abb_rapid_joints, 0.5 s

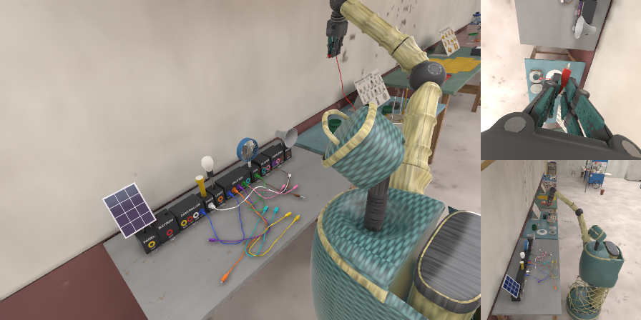R joints 165 54 41 63 -77 -109 -86, 629 -717 655, 22 -21 -95, 95 -16 25, 12. Torso joints 548. Base. Camera -153 532 976, 68 -51 -52, -66 -74 -14
MoveAbsJ [164.5,53.7,41.4,62.8,-76.8,-109.0,-86.0], vmax, fine, tool0;
g_MoveTo 11.6;
Set_torso [547.7];
Set_base [0.0,0.0,0.0];

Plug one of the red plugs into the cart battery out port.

MoveAbsJ [164.4,53.6,41.4,62.6,-76.7,-109.1,-86.3], vmax, fine, tool0;
g_MoveTo 0.0;
Set_base [0.2,0.0,0.0];
